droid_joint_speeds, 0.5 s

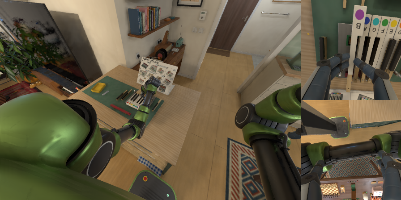R joints -3 76 130 -2 114 1, 270 -207 1447, 0 0 -100, 100 0 0, 126, tips 0 -75 146, 12 74 147, -12 74 147. L joints 9 30 85 -42 -103 -112, 623 385 981, 1 3 -100, -1 100 3, 8, tips 0 15 145, 12 -10 146, -12 -10 146. Torso joints 659. Base. Head 30 48. Camera 104 40 1663, 58 33 -75, 50 -87 0

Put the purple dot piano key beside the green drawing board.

[0.00, 0.00, 0.00, 0.00, 0.00, 0.00, 0.00, 0.000, 0.000, 0.000, 0.000, 0.000, 0.000, 0.000, 0.000, 0.000, 0.34, 0.01, 0.04, 0.12, 0.16, -0.26, 1.00, 0.000, 0.000, 0.000, 0.000, 0.000, 0.000, 0.000, 0.000, 0.000, 0.000, 0.000, 0.000, 0.000, 0.00, 0.00]
